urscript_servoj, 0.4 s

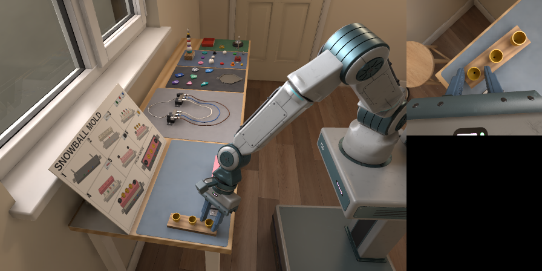R joints -39 42 -20 106 70 24 96, 583 269 34, 29 31 -90, 73 -68 0, 36. Torso joints 474. Base. Camera 556 713 740, 6 -76 -64, -100 -6 -3
servoj([-0.6794, 0.7382, -0.3540, 1.8536, 1.2288, 0.4116, 1.6726])
rq_move(171)
set_torso([0.474])
set_base([0.000, 0.000, 0.0000])

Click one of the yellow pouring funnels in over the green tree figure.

servoj([-0.6778, 0.7368, -0.3525, 1.8565, 1.2310, 0.4102, 1.6686])
rq_move(243)
